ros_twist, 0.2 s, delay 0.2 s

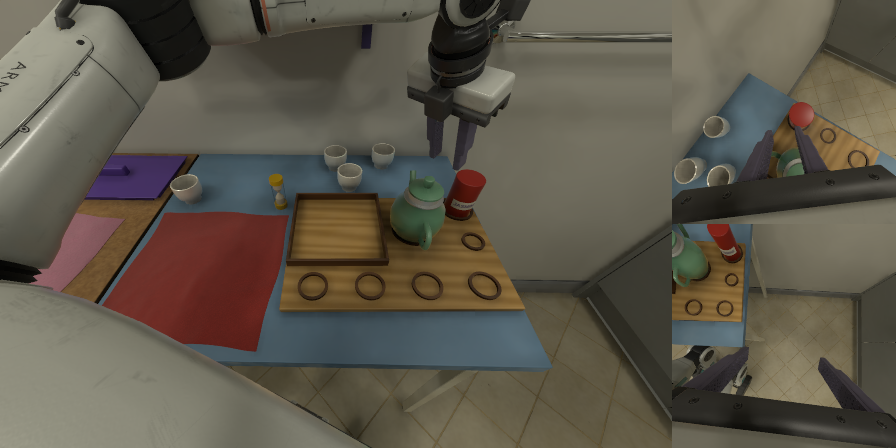R 395 -338 959, 24 7 -97, 30 -95 0, 128. L 600 11 927, 35 -17 -92, -44 -90 0, 39. Base. Camera 142 32 1187, 62 27 -74, 41 -91 0

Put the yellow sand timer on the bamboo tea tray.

right_twist: {linear: {x: 0.000, y: 0.000, z: 0.000}, angular: {x: 0.00, y: 0.00, z: 0.00}}
right_gripper: {position: 0.128}
left_twist: {linear: {x: -0.095, y: 0.213, z: -0.003}, angular: {x: -0.04, y: -0.07, z: 0.00}}
left_gripper: {position: 0.051}
cmd_vel: {linear: {x: 0.000, y: 0.000}, angular: {z: 0.00}}
